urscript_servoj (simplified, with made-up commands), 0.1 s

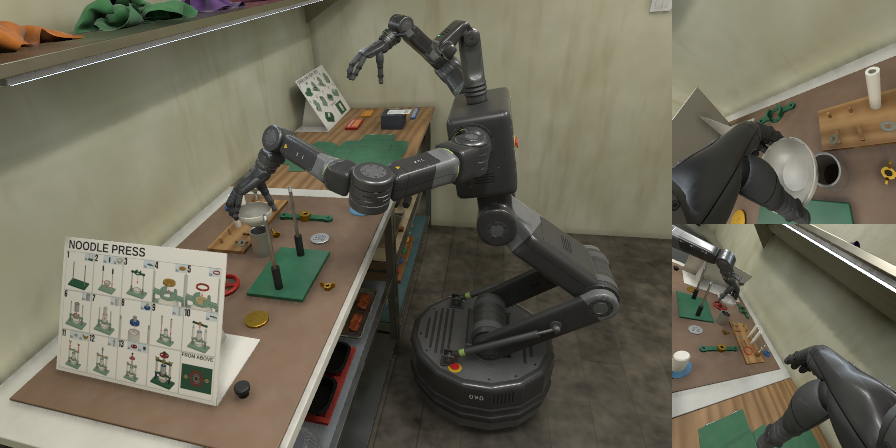R joints 127 69 -71 108 111 -75 7, 439 -238 385, 22 19 -96, 71 64 29, 96, tips 15 -12 123, 21 106 124, 4 106 125, -13 107 122, -28 104 102. L joints 104 56 -81 84 61 -81 54, 626 390 170, 0 0 -100, -90 -43 0, 94, tips 15 11 124, 21 -100 125, 4 -98 125, -12 -94 121, -27 -94 108. Torso joints 185. Base. Camera 6 1407 736, 31 -82 -48, -95 -30 -10
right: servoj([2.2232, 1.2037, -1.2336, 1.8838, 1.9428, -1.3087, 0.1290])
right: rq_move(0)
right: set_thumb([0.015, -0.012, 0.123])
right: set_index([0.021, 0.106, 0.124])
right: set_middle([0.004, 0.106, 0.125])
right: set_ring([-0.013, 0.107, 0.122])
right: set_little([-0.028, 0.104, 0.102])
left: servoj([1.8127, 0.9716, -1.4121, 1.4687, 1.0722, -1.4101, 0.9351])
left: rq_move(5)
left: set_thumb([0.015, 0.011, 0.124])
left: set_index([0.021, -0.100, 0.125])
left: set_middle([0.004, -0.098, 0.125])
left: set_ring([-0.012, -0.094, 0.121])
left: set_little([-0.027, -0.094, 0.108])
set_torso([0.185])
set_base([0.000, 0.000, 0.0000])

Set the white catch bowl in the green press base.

right: servoj([2.2198, 1.2050, -1.2356, 1.8855, 1.9414, -1.3058, 0.1278])
left: servoj([1.7645, 1.1246, -1.4014, 1.5914, 1.0688, -1.3825, 0.9431])
left: rq_move(44)
left: set_thumb([0.015, -0.002, 0.127])
left: set_index([0.021, -0.094, 0.127])
left: set_middle([0.004, -0.093, 0.126])
set_torso([0.186])
set_base([0.000, 0.000, 0.0001])
